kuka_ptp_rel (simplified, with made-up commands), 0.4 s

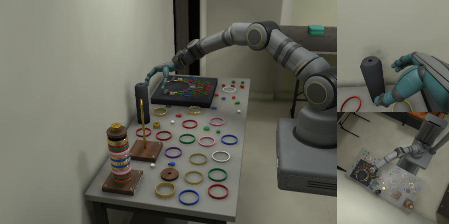R joints 40 60 8 57 60 46 -37, 643 -228 147, 28 66 -70, 92 -39 0, 70, tips 13 -2 105, 18 81 105, 3 80 105. Torso joints 538. Base. Camera 262 980 709, 23 -85 -48, -97 -24 -4

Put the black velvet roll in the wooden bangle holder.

PTP_REL {A1 -0.66, A2 3.41, A3 0.39, A4 -3.62, A5 0.43, A6 -0.36, A7 1.01}
GRIP(69.3)
